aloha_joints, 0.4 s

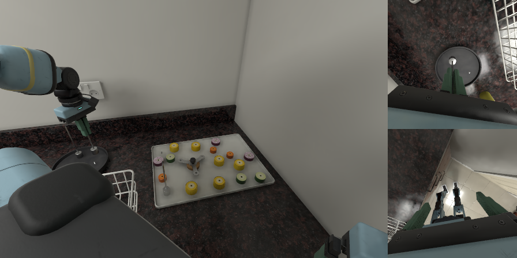R joints 158 14 -139 133 135 -42 70, 277 -111 211, 2 0 -100, 0 -100 0, 110. L joints -1 120 -32 79 133 -63 72, 287 701 172, 1 -1 -100, -98 -19 -1, 4. Torso joints 521. Base. Head 35 34. Camera 78 51 554, 68 47 -56, 57 -82 0
[-0.021, 2.100, -0.551, 1.375, 2.324, -1.093, 1.252, 0.04, 2.765, 0.244, -2.428, 2.314, 2.350, -0.731, 1.228, 1.00, 0.521, 0.000, 0.000, 0.000, 0.609, 0.595]

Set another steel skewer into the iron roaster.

[-0.034, 2.069, -0.621, 1.349, 2.348, -1.043, 1.359, 0.00, 2.765, 0.244, -2.429, 2.315, 2.350, -0.730, 1.228, 1.00, 0.521, 0.000, 0.000, 0.000, 0.608, 0.595]
